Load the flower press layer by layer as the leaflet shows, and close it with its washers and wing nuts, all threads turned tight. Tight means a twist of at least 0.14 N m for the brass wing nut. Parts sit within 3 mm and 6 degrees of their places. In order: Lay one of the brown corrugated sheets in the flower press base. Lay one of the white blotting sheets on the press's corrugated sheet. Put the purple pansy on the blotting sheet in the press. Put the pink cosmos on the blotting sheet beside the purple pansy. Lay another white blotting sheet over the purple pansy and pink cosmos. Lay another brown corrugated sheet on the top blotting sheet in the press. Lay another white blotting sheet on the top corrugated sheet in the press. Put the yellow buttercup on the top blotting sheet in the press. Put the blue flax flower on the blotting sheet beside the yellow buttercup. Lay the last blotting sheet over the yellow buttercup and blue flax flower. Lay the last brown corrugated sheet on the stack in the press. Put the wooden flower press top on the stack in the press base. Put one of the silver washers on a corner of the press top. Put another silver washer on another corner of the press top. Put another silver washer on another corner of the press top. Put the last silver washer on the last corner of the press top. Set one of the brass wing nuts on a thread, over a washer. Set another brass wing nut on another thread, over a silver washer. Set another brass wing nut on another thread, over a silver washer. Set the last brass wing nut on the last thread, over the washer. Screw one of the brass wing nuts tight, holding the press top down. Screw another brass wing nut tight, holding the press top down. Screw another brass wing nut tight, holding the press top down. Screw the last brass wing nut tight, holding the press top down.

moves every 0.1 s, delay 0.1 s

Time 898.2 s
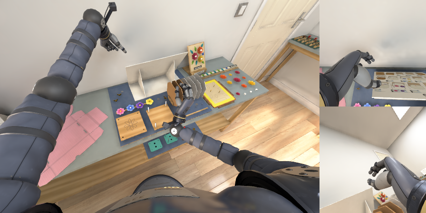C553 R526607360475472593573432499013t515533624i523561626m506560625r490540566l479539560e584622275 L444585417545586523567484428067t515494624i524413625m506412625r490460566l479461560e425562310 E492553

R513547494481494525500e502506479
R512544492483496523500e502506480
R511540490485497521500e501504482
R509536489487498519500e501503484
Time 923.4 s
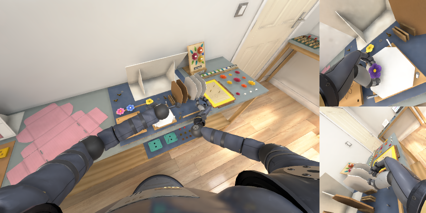C553 R565645375475500597597500525013t515533625i524561626m506561625r490540566l479539559e603609278 L494658353498600502539503408049t515487624i524423625m506423626r490460564l478461558e435611286 E492553

hold
hold
hold
hold
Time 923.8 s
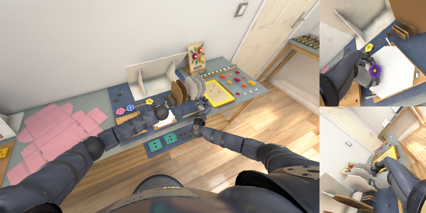C553 R565645375475500597597500525013t515533625i524561626m506561625r490540566l479539559e603609278 L494658353499600502539503408049t515487624i524423625m506423626r490460564l478461558e435611285 E492553

L500500499500499500500
hold
Lt502497500i499502500l501500499
hold
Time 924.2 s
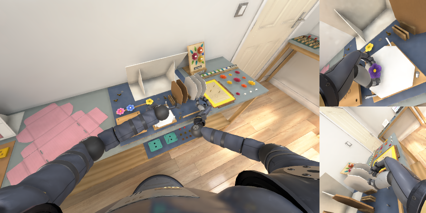C553 R565645375475500597597500525013t515533625i524561626m506561625r490540566l479539559e603609278 L494658352499600502540503408049t515487624i524423625m506422626r490460564l478461558e435612285 E492553

hold
L501499500t500499500i500501500
Lt499500500i501500500m500499500l500500501
L500499500t499502500i500498500m500498500
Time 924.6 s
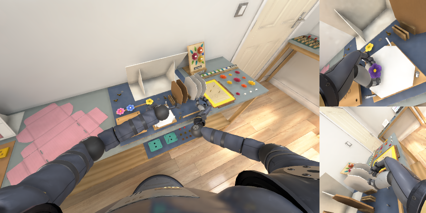C553 R565645375475500597597500525013t515533625i524561626m506561625r490540566l479539559e603609278 L494658352499600502540502408049t516487625i523423626m506423626r490460563l479461557e435611285 E492553

L499499500t499503500i500497500m500497500
L499498500t500504500i500496500m500496500
L500497500t500506500i500491500m500491500r500500501e498497503
L500490500t500504500i500493500m500493500r500500502l500500501
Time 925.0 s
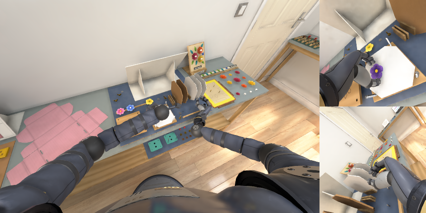C553 R565645375475500597597500525013t515533625i524561626m506561625r490540566l479539559e603609278 L494658352499600502540503408055t515490625i524420626m507419626r490460563l479461558e435611285 E492553

L499482500
L494472501500499500500l500500501
L485466503500498500500r500500501
L467471506500494500500e478491504
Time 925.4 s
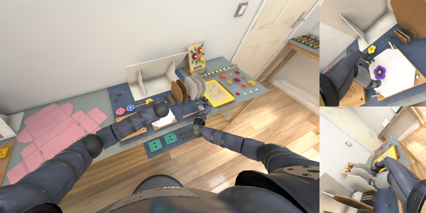C553 R565645375475500597597500525013t515533625i524561626m506561625r490540566l479539559e602609278 L493651353499600502540503408066t515494625i524413626m507413626r490460565l479461559e433609287 E492553

L451482509500490500500e470492500
L443496512500488500500e468496494
L442506512500487500500e471499491
L441512512500486500500e474499489
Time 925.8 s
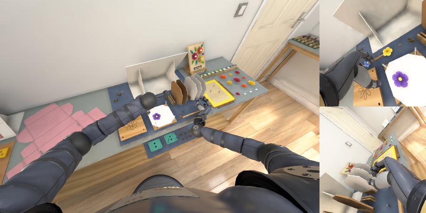C553 R565645375475500597597500525013t515533625i524561626m506561625r490540566l479539559e603609278 L475642356499600503551503414066t515494625i524413626m507413626r490460566l479461559e422606287 E492553

L441512512500486500500e476498489
L442512511500486500500e478497490
L443513510500486500500e481497492
L451517510500488500500
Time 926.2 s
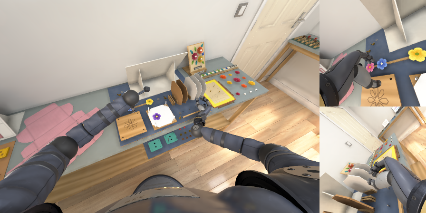C553 R565645375475500597597500525013t515533625i524561626m506561625r490540566l479539559e602610278 L449648361499600502568502427066t515494625i524413626m507413626r490460566l479461559e412606283 E492553

L462521508500491500500
L479521504500495501500
L492518501
L499511500
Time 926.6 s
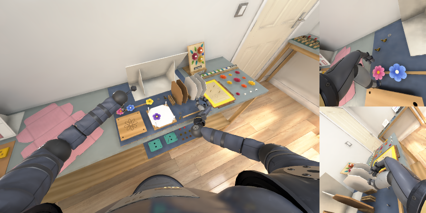C553 R565645375475500597597500525013t515533625i524561626m506561625r490540566l479539559e603610278 L433656365498600501577502437066t515494625i524413626m507413626r490460566l479461559e408606280 E492553

hold
hold
hold
L501504499500497500500
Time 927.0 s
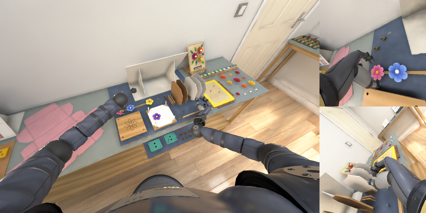C553 R565645375475500597597500525013t515533625i524561626m506561625r490540566l479539559e603610278 L432659365498600501577503437066t515494625i524413626m507413626r490460566l479461559e409607280 E492553

L501509499501496500500
L501512499501497500500
L501511499
L500507500
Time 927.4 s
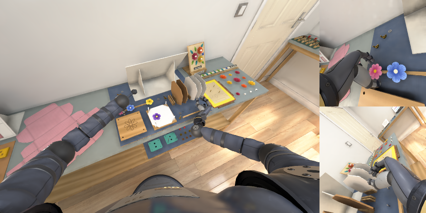C553 R565645375475500597597500525013t515533625i524561626m506561625r490540566l479539559e602610278 L433663364498600502580503440066t515494625i524413626m507413626r490460566l479461559e411608279 E492553

hold
hold
hold
L500499499t500495500i500504500m500505500
L500498499
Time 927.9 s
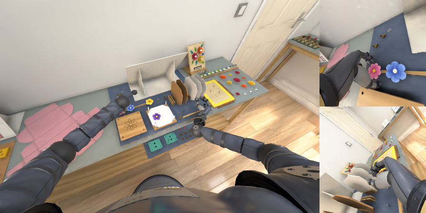C553 R565645375475500597597500525013t515533625i524561626m506561625r490540566l479539559e602610278 L433663365498600502580503440066t515494624i524413626m507413626r490460566l479461559e411608280 E492553

L500498500500500500500t500496500i500504500m500505500
Lt500496500i500504500m500505500
Lt500496500i500505500m500506500
Lt500496500i500505500m500506500
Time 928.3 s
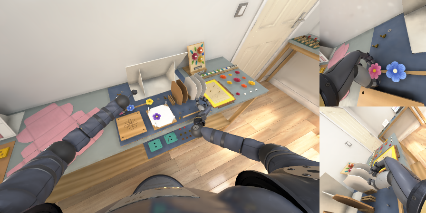C553 R565645375475500597597500525013t515533625i524561626m506561625r490540566l479539559e602610278 L433663364498600502580503440054t515488625i524419626m507420626r490460566l479461559e411608279 E492553

Lt500496500i500505500m500506500
Lt500501500i500506500m500501500
Li500506500m500500499
L500498500t500497500i500500499m500502499r500500499
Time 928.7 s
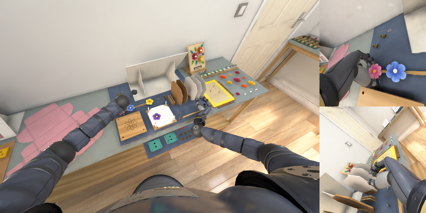C553 R565645375475500597597500525013t515533625i524561626m506561625r490540566l479539559e602610278 L433663364498600502580503440049t515489625i524425626m507424626r490460566l479461559e411608279 E492553

L499491500l500500499
L501483500r500500498
L512477498500502500500l500500499e498494505
L525476496500504500500e503495508
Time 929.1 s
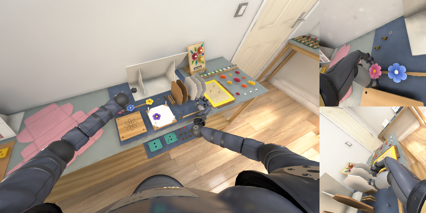C553 R565645375475500597597500525013t515533625i524561626m506561625r490540566l479539559e603610278 L434658364498600502580503440049t515488625i524423625m507424625r490460564l478461558e410608280 E492553

L541479494500506500500e512499510
L554484492499507500500e522503511
L560486491500508500500e528503512
L560487491500509500500e530501512
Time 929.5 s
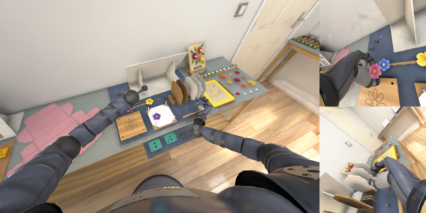C553 R565644375475500597597500525013t515533625i524561626m506561625r490540566l479539559e603609278 L452649361498600502574503433049t515488625i524423625m507424625r490460564l478461558e415607284 E492553

L560488491500509500500e532500512
L560489492500510500500e535499512
L561495495500511500500e536498510
L561501498499513500500e537497509
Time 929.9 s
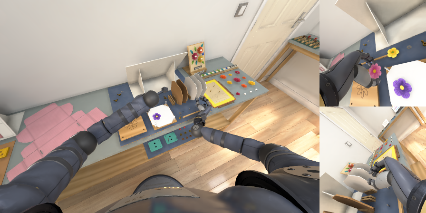C553 R565645375475500597597500525013t515533625i524561626m506561625r490540566l479539559e603610278 L478644358498600503564503423049t515488625i524423625m507424625r490460564l478461558e428607289 E492553

L560509501499515500500e535494510
L557515503500516499500e529485515
L545521504501513499500e522481515
L531524504501510499500e517484512
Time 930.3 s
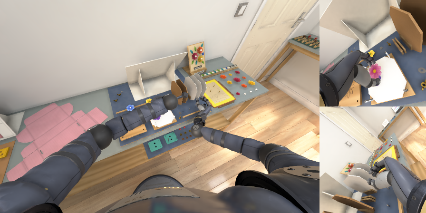C553 R565645375475500597597500525013t515533625i524561626m506561625r490540566l479539559e602610278 L503649359499600502545503411049t515488625i524423625m507424625r490460564l478461558e443603294 E492553

L516523502e510490508
L505519501500502499500e504493506
L499511500
L499503500
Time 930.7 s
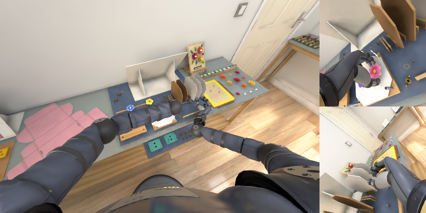C553 R565645375475500597597500525013t515533625i524561626m506561625r490540566l479539559e602610278 L510658360499600503539503408049t515488625i524423625m507424625r490460564l478461558e449598298 E492553

hold
hold
Lt500499500m500501500
R500499500 L499499500t501500500m500501500
Lt500502500i500498500m500498500
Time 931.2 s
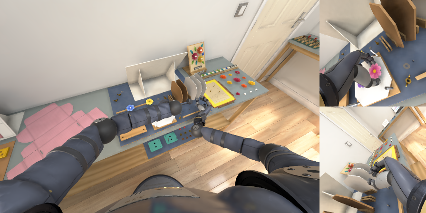C553 R565645375475500597597500525013t515533625i524561626m506561625r490540566l479539559e602609278 L510658360500600503539503408049t515488625i524423625m507424625r490460564l478461558e448598298 E492553

R500500500 L500498500t500503500i500497500m500497500
Lt500504500i500495500m500496500
L500497500t500506500i500492500m500490500r500500501l500500501
L500489500t500503500
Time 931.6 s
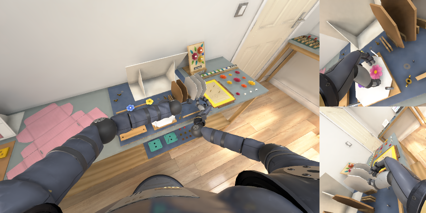C553 R565645375475500597597500525013t515533625i524561626m506561625r490540566l479539559e603609278 L510658360500600503539503408055t515491625i524420625m507421626r490460564l478461558e448598298 E492553

R499500500 L498480500i500495501r500500502
R497500505 L486474499e481487509
R494500511 L471472497i500499500l501500501e466486509
R492500516 L452478496499500500500e451492502
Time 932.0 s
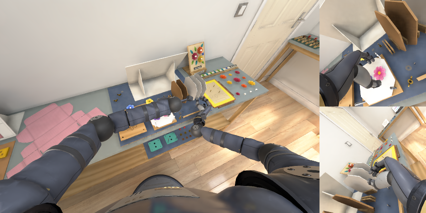C553 R564645376475500597597500525013t515533625i524561626m506561625r490540566l479539559e602610278 L507650359500600503539503408066t515494625i524413626m507413625r490460566l478461559e444595300 E492553

R491500519 L439486495e441496494
R492499518 L434489494499500500500e438494489
R494499513 L434488493e440491484
R497499506 L435488494499500500500e443489480
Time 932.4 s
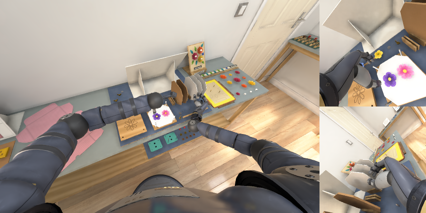C553 R561645383475500597597500525013t515533625i524561626m506561625r490540566l479539559e597611282 L484643357500600502539502408066t515494625i524413625m507412625r490460566l479461560e421592298 E492553

R499500502 L435489494e445487476
L434489494499500500500e448485473
L435489494e452483471
L440490495499500500500
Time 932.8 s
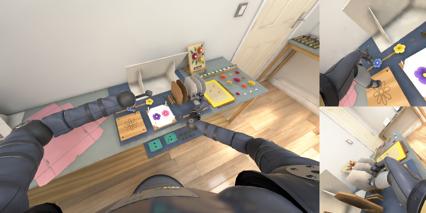C553 R560645385475500597597500525013t515533625i524561626m506561625r490540566l479539559e595611284 L456638355500600501539501408066t515494625i524413625m507412625r490460566l479461560e396587288 E492553

L447491495
L461493496499500500500
R501500499 L474496497
L487498499
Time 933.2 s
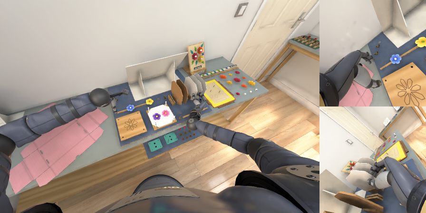C553 R560645385475500597597500525013t515533625i524561626m506561625r490540566l479539559e596611284 L432634352500600500539500408066t515494625i524413625m507412625r490460566l479461560e380580275 E492553

hold
hold
Rt500506500i500495500m500497501
Ri500494500m500496501
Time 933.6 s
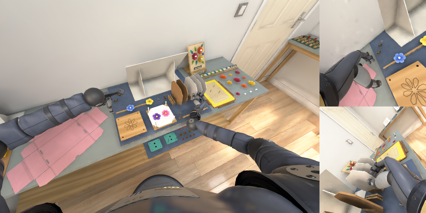C553 R560645385475500597597500525013t515533625i524561626m506561625r490540566l479539559e596611284 L430634352500600500539500408066t515494625i524413625m507412625r490460566l479461560e380580274 E492553

Rt500507500i500494500m500495500
Rt500506499i500494499m500494499
R500498500i500495499m500494499
R501490498t500504498i500498499m500499499
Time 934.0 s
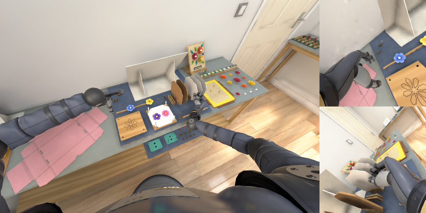C553 R560645385475500597597500525000t515540625i524554626m506555625r490540566l479539559e596611284 L430634352500600500539500408066t515494625i524413625m507412625r490460566l479461560e380580274 E492553

R502479495500501499500t501510496i499497498m500498498r500500499l500500499e513491500
R503465493t502516494i498494497m500496497r500500497l500500497e520485499
R503453493500500500500i498493497m500494497l501500497e524482498
R502443494r500500497e524480498
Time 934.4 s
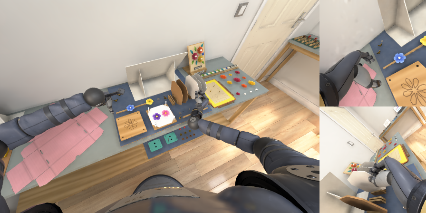C553 R561636383476500597597499524000t515542624i524554625m506554625r490540564l478539558e601608283 L430634352500600500539500408066t515494625i524413625m507412625r490460566l479461560e380580274 E492553

R498438493501499498500i498492497r500500497l501501498e521479501
R489438489502498492500l501501498e516481503
R479444482503497486500r500500497l500500498e510486504
R467456474505496479500l500500498e503493504
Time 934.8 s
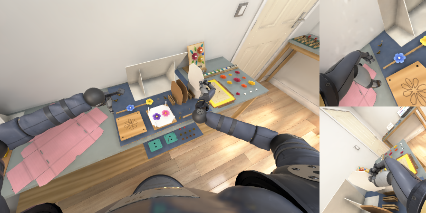C553 R558608378474501597596492526000t515542624i524554625m507554625r490540561l479540555e611598284 L430634352500600500539500408066t515494625i524413625m507412625r490460566l479461560e380580274 E492553

R458470468506494473500r500501497l500500498e497499505
R454483466507493470500e494504505
R455494467507493469500r500501498l500501498e493506504
R457508470507493469500e492507502
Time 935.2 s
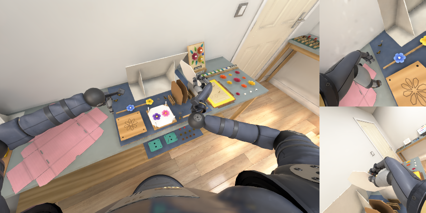C553 R543597367468505595586458531000t515542624i524554625m507554625r490541558l479540552e610598285 L430634352500600500539500408066t515494625i524413625m507412625r490460566l479461560e380580274 E492553

R460521471507493469500e491508500
R463535473507493468500r500501499l500501500e491510498 L500500500
R465544475507492468500e490511498
R467549476506492469500e489512499
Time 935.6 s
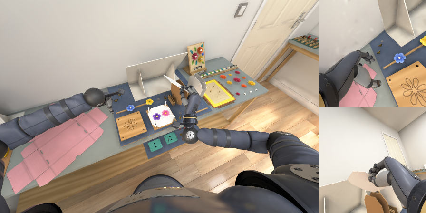C553 R526605354463512592554422532000t515542624i524554625m507554625r490541556l478541551e606602286 L430634352500600500539500408066t515494625i524413625m507412625r490460566l479461560e380580274 E492553

R468550476506493469500e487512500
R470546478505494471500e487511500
R474540481505494475500e488509500
R481530485503495482500e491507501
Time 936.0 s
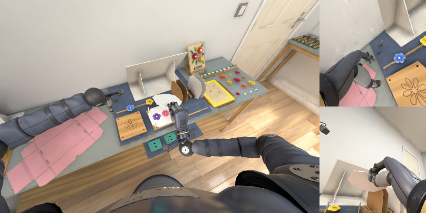C553 R512626344462521590511404527000t515542624i524554625m507554625r490542556l478542551e600607285 L430634352500600500539500408066t515494625i524413625m507412625r490460566l479461560e380580274 E492553

R487520490502497488500
R493509496501498494500
hold
hold
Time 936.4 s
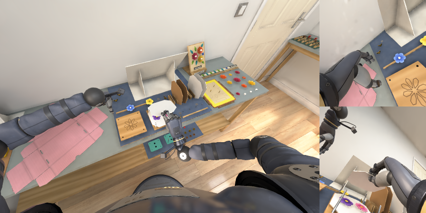C553 R506635339462525589490403523000t515542624i524554625m507554625r490542556l478542551e597609286 L430633352500600500539500408066t515494625i524413625m507412625r490460566l479461560e380580274 E492553

hold
hold
R501506500499498502500
R501513501499496503500
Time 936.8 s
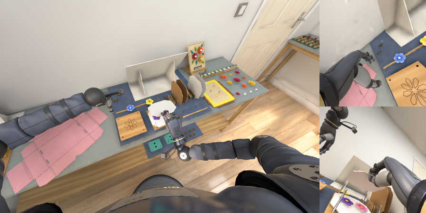C553 R506635339461525589490403523000t515542624i524554625m507554625r490542556l478542551e597609286 L430633352500600500539500408066t515494625i524413625m507412625r490460566l479461560e380580274 E492553

R500520502499496503500
R499523503
R499520502
R500515501
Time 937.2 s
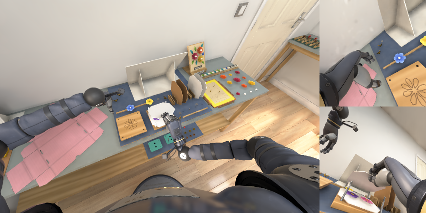C553 R505643340456525586492403524000t515542624i524554625m507554625r490542556l478542551e594611285 L430633352500600500539500408066t515494625i524413625m507412625r490460566l479461560e380580274 E492553

R500508501
hold
R500500500
hold
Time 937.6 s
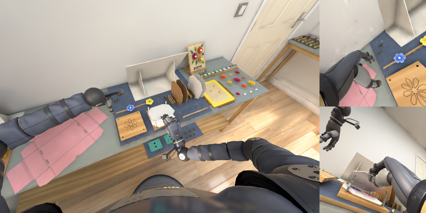C553 R505647340456525586493403524000t515542624i524554625m507554625r490542556l478542551e593613285 L430633352500600500539500408066t515494625i524413625m507412625r490460566l479461560e380580274 E492553

Rt502510497i499495498m499495498r500501500
Rt501503499i500498499m500498499
Rt500499500i500501500m500501500r500499500
Rt500498500i500502500m500502500r500499500
Rt500497500i500503500m500503500
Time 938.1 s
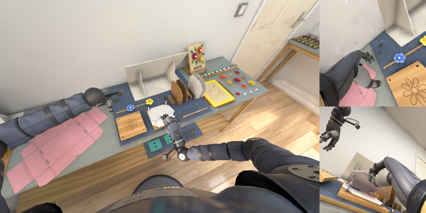C553 R505647340456525586492403524000t515541624i524554625m507555625r490542556l478542551e593613285 L430633352500600500539500408066t515494625i524413625m507412625r490460566l479461560e380580274 E492553

Rt500496500i500504500m500504500
Rt500494500i500504500m500504500r500500503l501498502
Rr500499504l500499502
Ri500502500r500499507l500498505
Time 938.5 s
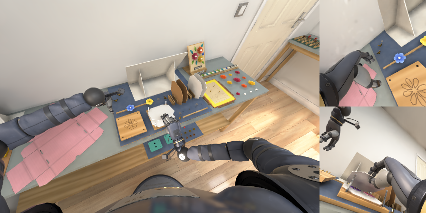C553 R505647340456525586492403524010t515535624i524559625m507560625r490541558l478541552e593613285 L430633352500600500539500408066t515494625i524413625m507412625r490460566l479461560e380580274 E492553

Rl500500504
Rr500500504l501500502
R500501500l501500502
R500502500r500500502l500500502
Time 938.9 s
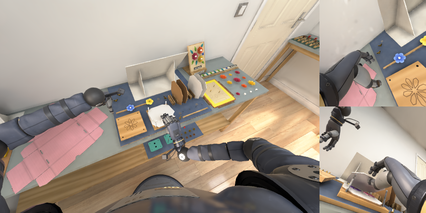C553 R505647340456525586492403524012t515533624i524561625m507560625r490540564l478540556e593613285 L430633352500600500539500408066t515494625i524413625m507412625r490460566l479461560e380580274 E492553

R500504499
R501506498l500500501
R501509496
R502513495e494503499
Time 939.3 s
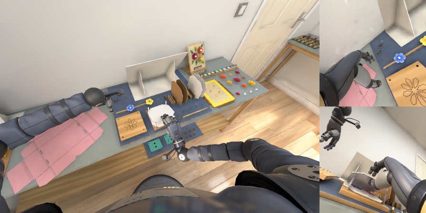C553 R506649340457525586492403524012t515533624i524561625m507560625r490540566l478540558e592613284 L430633352500600500539500408066t515494625i524413625m507412625r490460566l479461560e380580274 E492553

R503514494l500499501
R503513493
R504509488
R507504485
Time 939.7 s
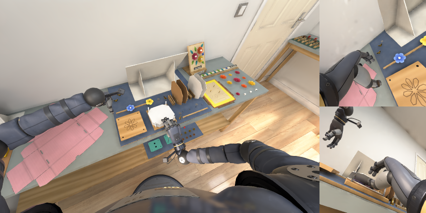C553 R507654338456525587492403524012t515533624i524561625m507560625r490540566l478539559e590615283 L430634352500600500539500408066t515494625i524413625m507412625r490460566l479461560e380580274 E492553

R510497486499501504500
R511492491498503510500
R512485501496505518500
R514479511494506525500e500501499
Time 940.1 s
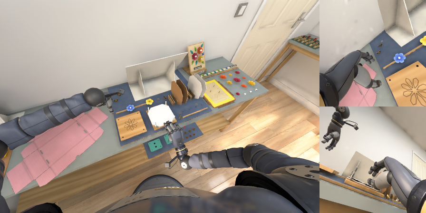C553 R511653332456523587503404526012t515533624i524561625m507560625r490540566l478539559e592616279 L430634352500600500539500408066t515494625i524413625m507412625r490460566l479461560e380580274 E492553

R518480520493507529500e499500501
R522485526494508531500e498501501
R525489528494508531500
R526490529493508530500
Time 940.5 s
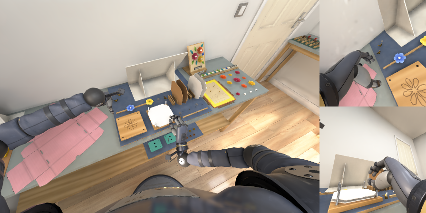C553 R519645341458512590546417533012t515533624i524561625m507560625r490540566l478539559e592616279 L430634352500600500539500408066t515494625i524413625m507412625r490460566l479461560e380580274 E492553

R527490529493508530500
R526491529493508531500
R525493528493508531500e501498503
R523497526493508530500e500498504
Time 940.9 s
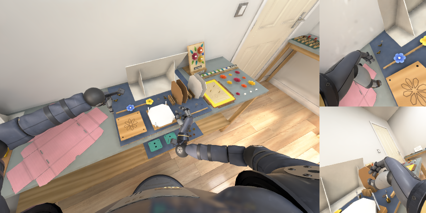C553 R529641353464505593577445533012t515533624i524561625m507560625r490540566l478539559e592616279 L430633352500600500539500408066t515494625i524413625m507412625r490460566l479461560e380580274 E492553

R519505523493508529500e496501501
R513511520493507528500e491505499
R504512523495505521500e486505504
R496509527497503513500e482504510
